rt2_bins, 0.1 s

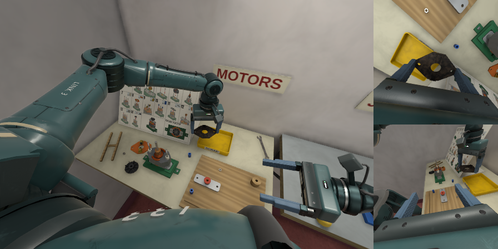R 340 -85 199, 1 95 -31, 100 -1 0, 92. L 518 134 115, -2 0 -100, -44 90 1, 95. Base. Head 24 44. Camera 104 33 553, 66 29 -69, 41 -91 0

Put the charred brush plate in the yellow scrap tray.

0 128 128 128 128 128 128 42 139 119 120 128 128 137 58 128 128 128 128 128
